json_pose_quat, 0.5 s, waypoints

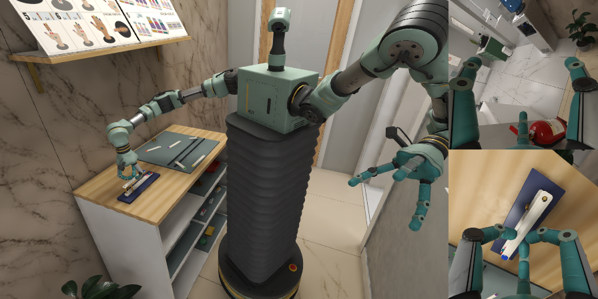R 559 -349 66, -6 9 -99, 49 -87 -10, 14, tips 0 -20 133, 10 7 130, -10 7 131. L 250 524 392, 90 -13 -41, -26 -92 -30, 142, tips 0 82 147, 71 -41 147, -71 -41 147. Base. Camera 761 601 732, -53 -68 -51, -78 63 -1
{"right": {"position": [0.559, -0.349, 0.066], "rotation": [0.049, -0.966, -0.252, 0.019], "gripper": 0.014, "thumb": [0.000, -0.020, 0.133], "index": [0.010, 0.007, 0.130], "middle": [-0.010, 0.007, 0.131]}, "left": {"position": [0.250, 0.524, 0.392], "rotation": [0.053, -0.817, 0.196, -0.540], "gripper": 0.142, "thumb": [0.000, 0.082, 0.147], "index": [0.071, -0.041, 0.147], "middle": [-0.071, -0.041, 0.147]}, "base": [0.000, 0.000, 0.000]}

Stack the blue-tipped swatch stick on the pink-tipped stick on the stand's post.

{"right": {"position": [0.558, -0.348, 0.047], "rotation": [0.045, -0.968, -0.243, 0.035], "gripper": 0.000, "thumb": [0.000, -0.016, 0.131], "index": [0.009, 0.005, 0.129], "middle": [-0.009, 0.005, 0.130]}}
